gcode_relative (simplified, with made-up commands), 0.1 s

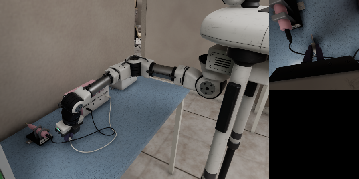R 662 453 26, 33 5 -94, 15 -99 0, 13. Base. Camera -17 759 648, 59 -65 -48, -74 -67 0

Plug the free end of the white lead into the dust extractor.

G91 G1 X2.6 Y-15.6 Z14.8 A0.2 B0.2 C0.0 S0.0
